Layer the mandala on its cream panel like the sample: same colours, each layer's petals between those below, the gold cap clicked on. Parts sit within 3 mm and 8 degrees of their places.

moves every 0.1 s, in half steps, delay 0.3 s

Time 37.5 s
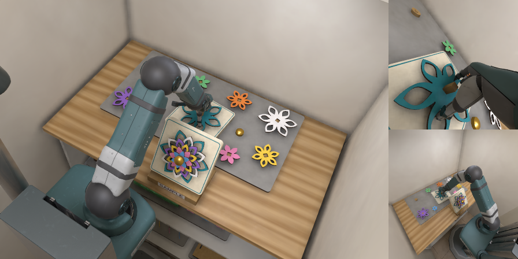C553 R530788484510599495540500592063t514495625i515600625m507545562e490664415

R503500500i500498500
hold
hold
Ri500497500
Ri500495501
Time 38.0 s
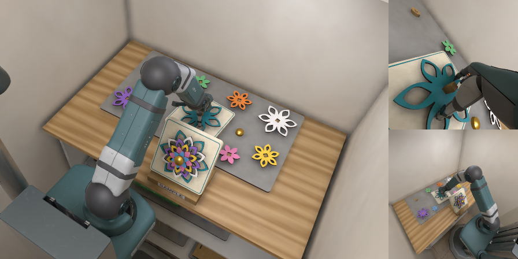C553 R531789484510599495540500592061t514495625i515598626m507545562e490664415

Ri501493501
Ri501491502
Ri501490501
R500500500t499500500i500489501
R501500504i500489501
R504500507i500489501
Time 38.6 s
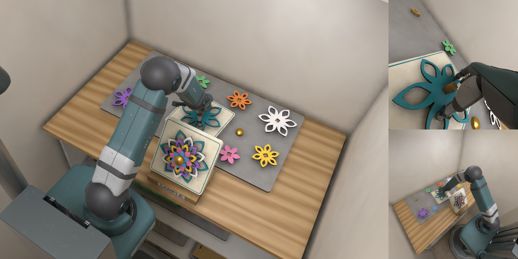C553 R531788484510599495540500592060t515494625i516593626m507545562e490664415

R503500506
hold
R497498494t499505501
R496498490t499506501
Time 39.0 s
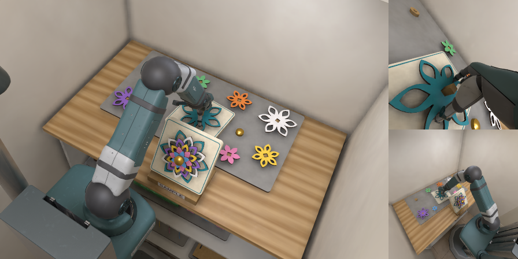C553 R531789486510599495540500592061t514490624i516588627m507545562e490665415

Rt499506501i499494500
Rt499506501
R500500497t499507502
Rt500508502i500493501
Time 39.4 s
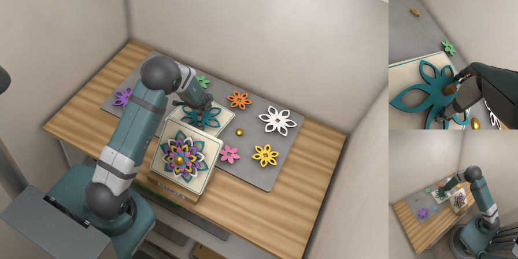C553 R531788485510599495540500592060t514492624i516588627m507545562e490665415

Rt500509502
R501500501t500506501i500494501m500500501
R505500509t501504500i500497500m500499506
R507500513t501503500i500499500m500500507
R504498510t502504500i500503499m500501507
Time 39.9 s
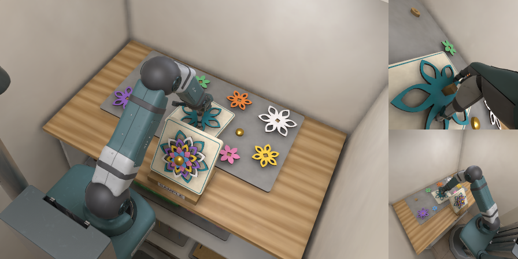C553 R531788484510599495540500592059t514493624i515589627m507545562e490664415

R501498504t502503500i500505499m500500506
R497498494t502502500i500506499m500499505
R496498487i500506499
hold
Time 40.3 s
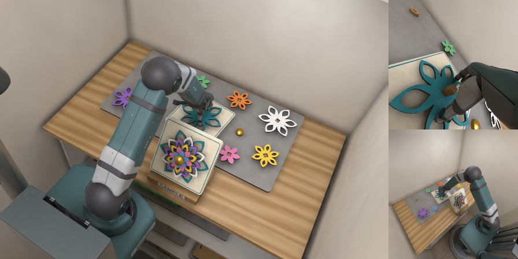C553 R531789486510599495540501592060t514491623i516589627m507545570e490665416

R499500496t500497500
Rt500496500i500501500
Rt499496500
hold
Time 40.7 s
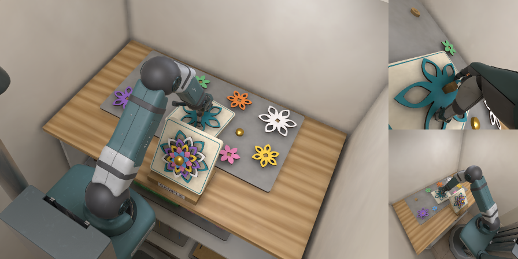C553 R531788484510599495540500592062t516493623i516596626m507543574e490664415

hold
Ri500499500
hold
hold
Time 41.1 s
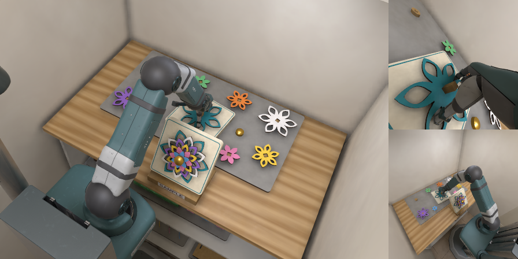C553 R531788484510599495540500592067t515488623i516597626m507543574e490664415

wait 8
Ri500499500
hold
hold
hold
hold
Ri500499500
hold
hold
Ri500498501
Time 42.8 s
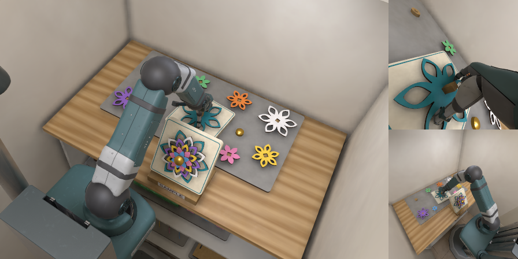C553 R531789484510599495540500592066t515488623i516595626m507543574e490664415

hold
R500502500503500497500
R500504497509500495500
R499504496510500493500
R500504497509500495500i499500500
R499504499507500496500i499500500
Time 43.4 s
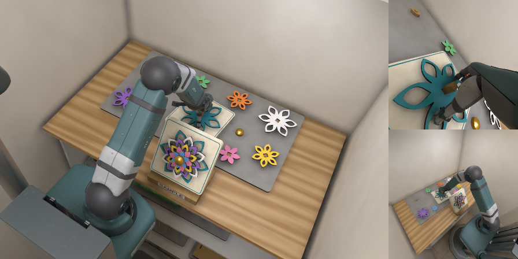C553 R531789484511599496540499592066t515488623i516594627m507543574e490664415

Ri499501499
Ri500502499
R500506500501500499500t501500500i501502499
hold
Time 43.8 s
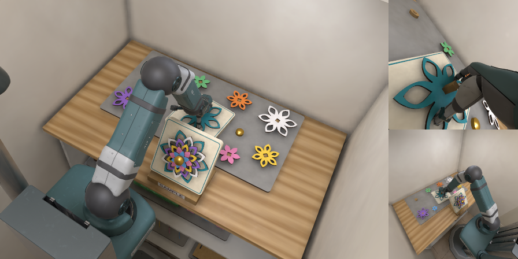C553 R531789484515599502540492591066t515487623i515594627m507543574e490665415

hold
Ri500501500
Rt501501500
Ri500499500
Ri500505499
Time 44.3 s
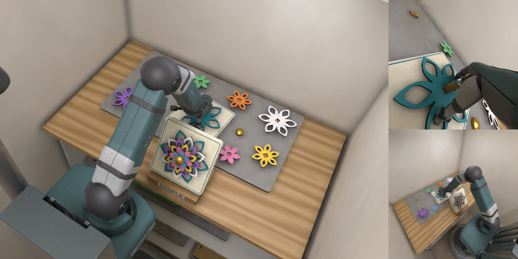C553 R531789484515599502540492591067t515487623i516596626m507543574e490665415

Ri506509498
hold
Ri505506499
hold
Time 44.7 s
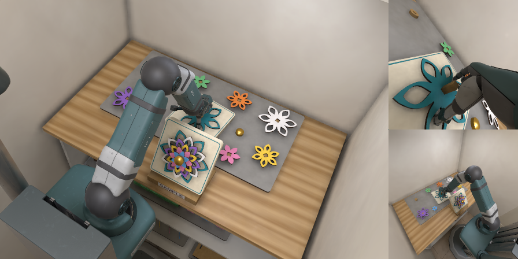C553 R531789484515599502540492591068t515487622i516597625m507543574e490665415

Ri500503499
Ri500503499
Ri500503499
hold
hold
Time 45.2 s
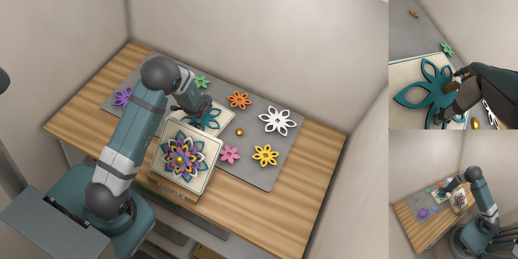C553 R531789484515599502540492591073t515487622i522607623m507543574e490665415

hold
R500502500t500504502i494493502
R500498500
R499482501t500505502
R500464500
R506446500t500501500
R518438499499502499500t500499500
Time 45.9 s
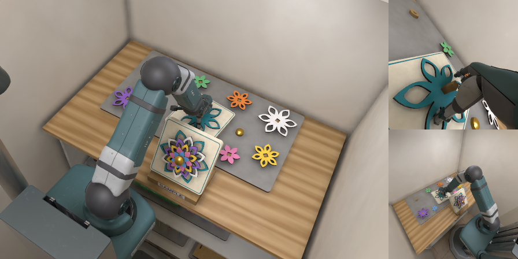C553 R531789484515599502540492591071t515489623i517605624m507543574e490664415

R548450499497504497500
R577468497496506496500
R596488497495506494500
R605500495495506494500
